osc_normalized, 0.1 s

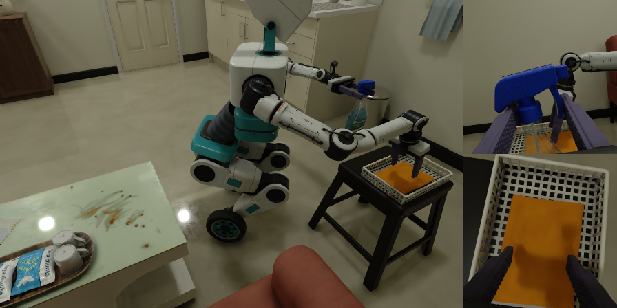R 656 -118 105, 27 21 -94, 61 -79 0, 80. L 497 105 318, 63 -78 0, -78 -63 0, 62. Base. Camera 132 -1101 822, -16 79 -59, 98 18 -2

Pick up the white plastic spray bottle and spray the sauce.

[0.016, 0.008, -0.049, 0.000, 0.000, 0.000, -0.25, 0.000, 0.000, 0.000, 0.000, 0.000, 0.000, 0.07, 0.000, 0.000, 0.000]
